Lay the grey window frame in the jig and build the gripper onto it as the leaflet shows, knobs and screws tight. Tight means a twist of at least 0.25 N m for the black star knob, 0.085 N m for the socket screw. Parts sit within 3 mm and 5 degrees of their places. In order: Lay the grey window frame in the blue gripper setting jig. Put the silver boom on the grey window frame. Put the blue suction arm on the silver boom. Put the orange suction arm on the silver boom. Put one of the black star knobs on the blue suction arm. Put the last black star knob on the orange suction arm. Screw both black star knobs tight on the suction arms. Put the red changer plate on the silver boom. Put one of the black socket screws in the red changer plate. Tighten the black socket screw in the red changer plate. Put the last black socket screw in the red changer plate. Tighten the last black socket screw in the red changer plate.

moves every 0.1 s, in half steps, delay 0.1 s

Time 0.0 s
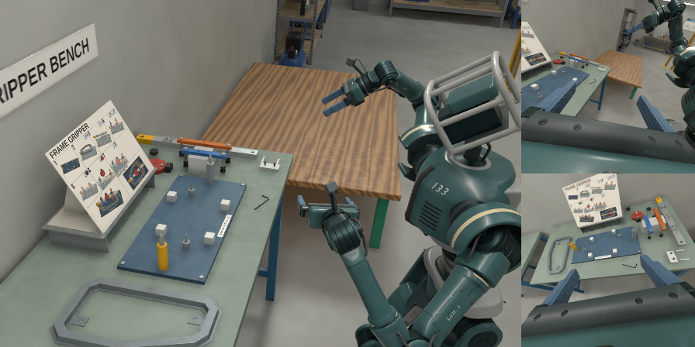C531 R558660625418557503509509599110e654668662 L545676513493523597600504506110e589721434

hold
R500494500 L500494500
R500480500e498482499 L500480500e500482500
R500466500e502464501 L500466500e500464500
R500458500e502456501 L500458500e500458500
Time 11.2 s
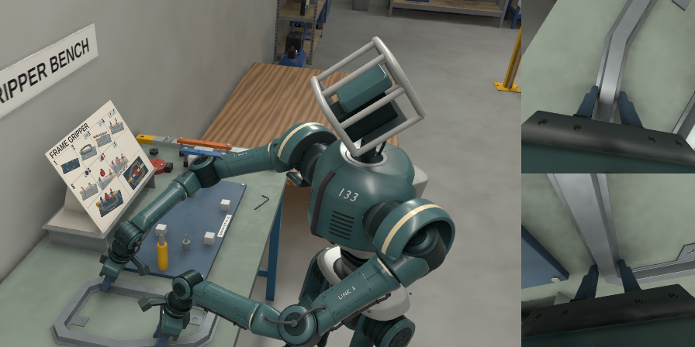C531 R397766528462592508478500402037e467695577 L442768473461592495487500599037e529710440

R500502500500500500463 L500504500501500498463
hold
hold
hold
hold
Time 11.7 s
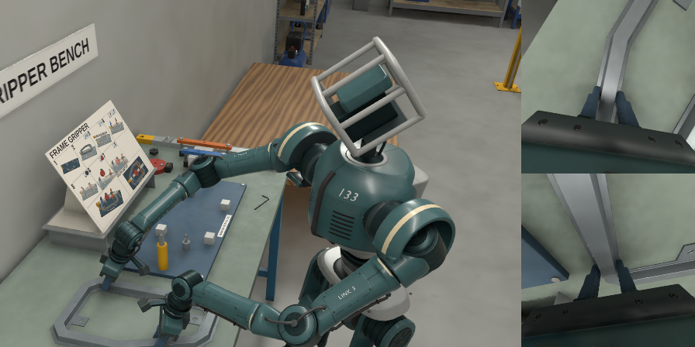C531 R397766528462592508478500402029e467695577 L442768473461592495487500599029e529710440

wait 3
R500500500 L499502502
R500496500 L499498502
R500490500 L499492502
R502482501 L499486502
R504472499500502500500 L501472498499502502500
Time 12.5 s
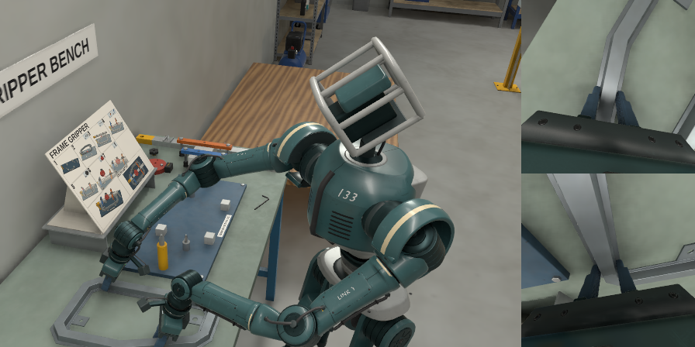C531 R397765529462592509478500402029e467695578 L442767473462592496488500599029e529709440

R513464498500504500500 L505464491499506502500
R524456497500510500500 L507456483500510500500
R535452496499514502500 L507452475500514500500
R549450496499518502500 L509452469500520500500
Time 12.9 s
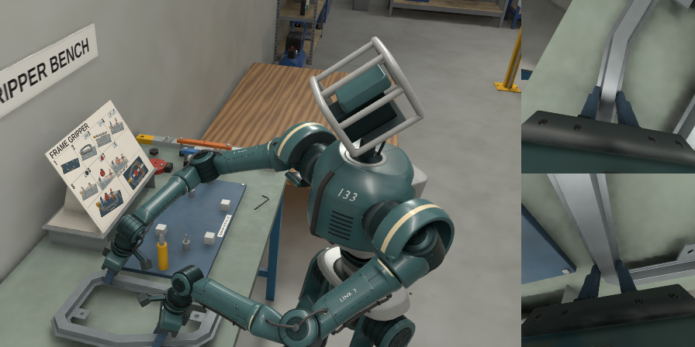C531 R402757528463592511471500404029e467692581 L443759469461592498495500600029e529707433

R561450493500524500500 L513452462500524500500
R569450491501526498500 L512448458499526502500
R574450489500528500500 L512450458499528502500
R577452487500528500500 L511452457500528500500
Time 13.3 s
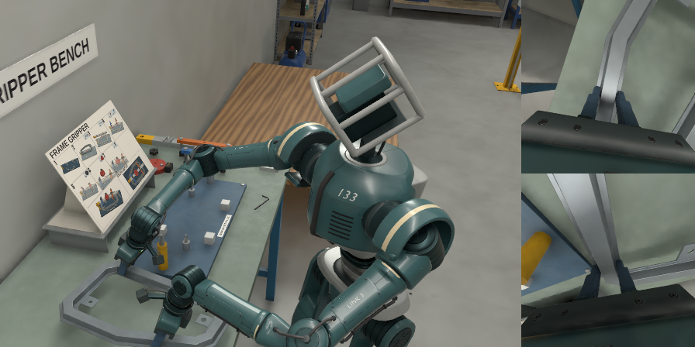C531 R417747526465592518453500412029e467690584 L446748461461592506515500599029e533703422

R578454483501528498500 L511454457500528500500
R580456482501530498500 L511456457500528500500
R582456478502530501500 L512458460500528500500
R582460476502528501500e486480471 L511460462499528502500
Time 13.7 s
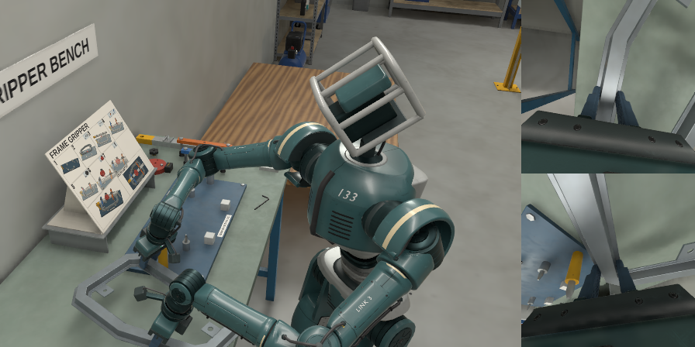C531 R434737522470592526434500425029e466689581 L448739452464592515537499593029e535698414

R583464474500528500500e481462472 L511462464500528500500
R583464472501530498500e480456463 L508464465498528499500
R584466471501530498500e481452453 L508466465498530499500
R584470469501530498500e484452449 L510470467500530500500
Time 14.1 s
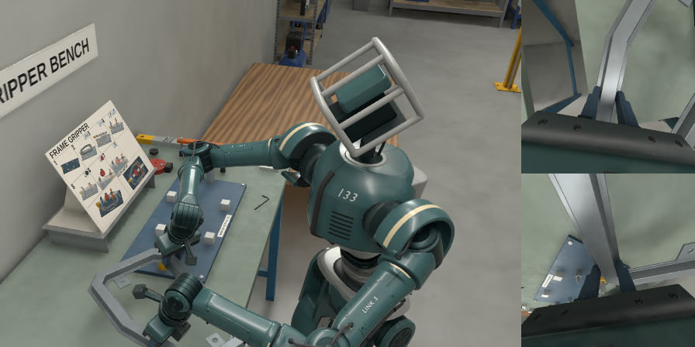C531 R454729514478592532417500444029e461680573 L450731443469592524560499580029e537694409

R583472466500530500500e487452444 L512472468499528502500
R581476466502528501500e490454441 L510476472499526502500
R574478468502526499500e495454440 L510478474500524500500e500492494
R560484472501522498500e498460449 L508482479500520500500e499496496
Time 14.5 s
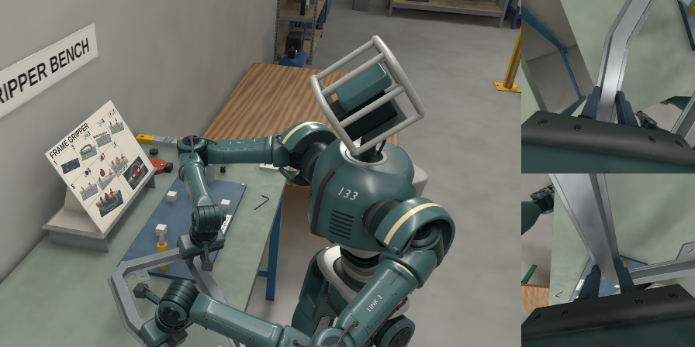C531 R469725507484592536408499460028e459670560 L452727438474592530574499568028e538691407

R546488478501516498500e500466458 L507486483498516499500
R532490484502510499500e500476471 L503488488498510499500
R521494492502506499500e501482482 L502492492e499492498
R511498497e501490490 L501496496498502501500
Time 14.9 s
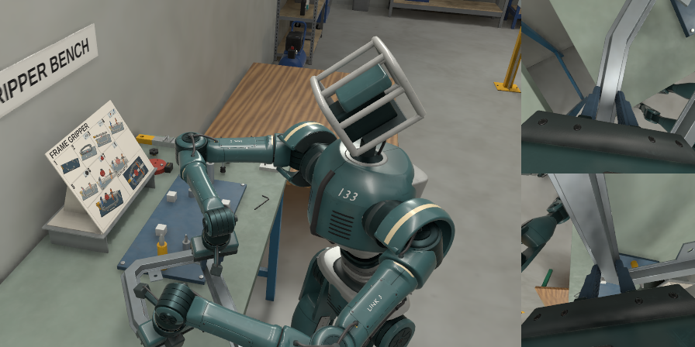C531 R476723503488592537405500469028e459665554 L453725436477592532580499560028e538689406

Re499498498
R504498501500500500500 L499496496e500500500
Re500500500
R501498502 L501498498500498500500
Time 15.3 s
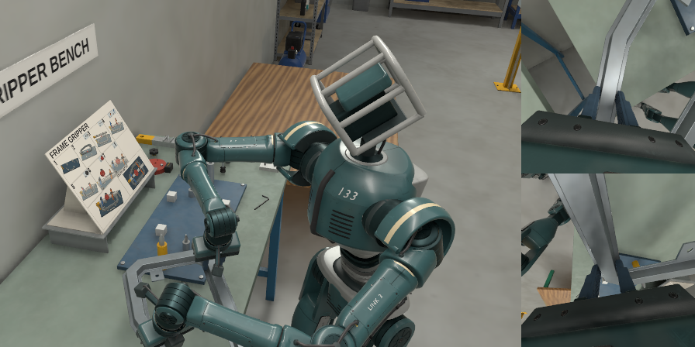C531 R476723503488592537405499469028e459665554 L453725436477592532580499560028e538690406

hold
hold
B499498498
B498495495
B498491492
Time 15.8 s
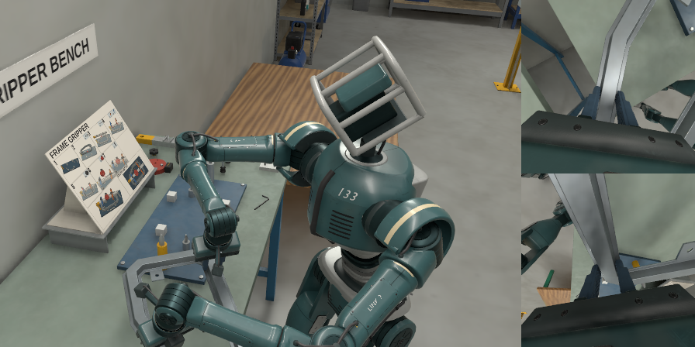C531 R476723504488592537405499470028e459665555 L452725438477592532580499560028e537689408

B497487488
L499496498 B496483485
B496480482
B495477479
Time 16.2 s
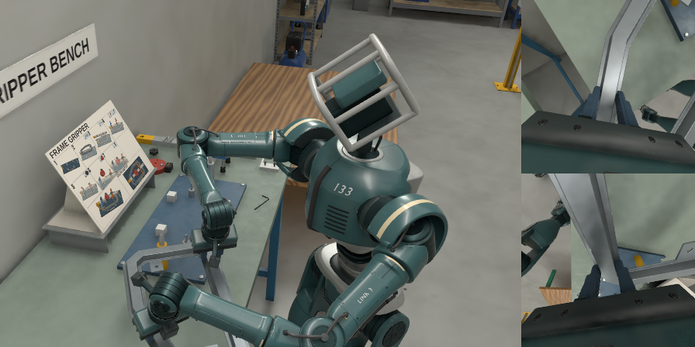C531 R474723516489592537403499474028e459665568 L447725450479592533583499556028e530689416

B494474477
B493471474
B493469472
B493468470
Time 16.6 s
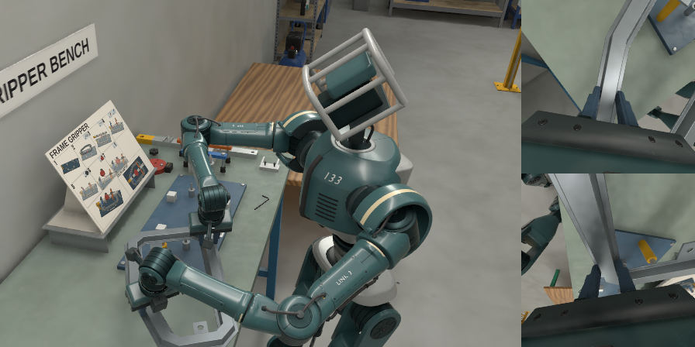C531 R471723537492592538402499482028e461665589 L439725473481592535587499549028e520689433

B492466469
B491464468
B491463467
B491462466
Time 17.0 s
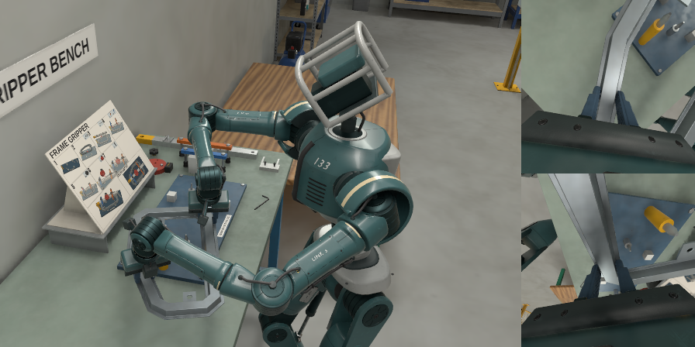C531 R470723559496592538400499490028e465665615 L433725498484592536591499542028e508689454

B491462465
B491463465
B492463466
B492464468
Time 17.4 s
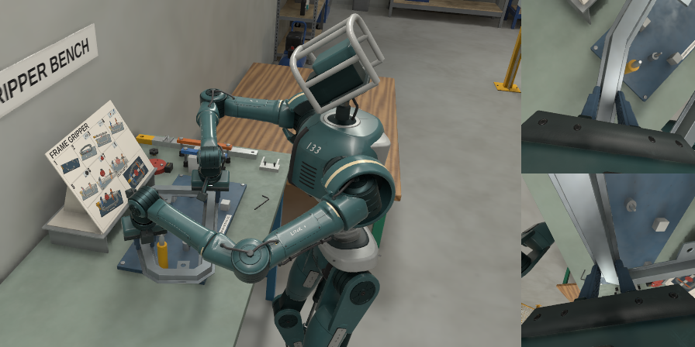C531 R471723587500592539400499501028e472665643 L428725530488592538595499532028e498689478

B492465469
B492467470
B493469472
B493472474
